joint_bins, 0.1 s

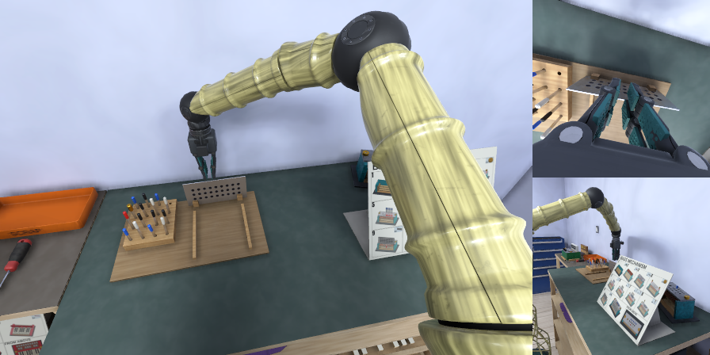R joints 115 2 49 76 -53 -63 53, 822 126 144, -1 -2 -100, 4 -100 2, 15. Torso joints 687. Base. Head -5 41. Camera 134 -8 694, 75 -7 -65, -9 -100 0

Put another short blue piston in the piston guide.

125 120 131 121 127 125 130 34 129 128 128 128 128 128
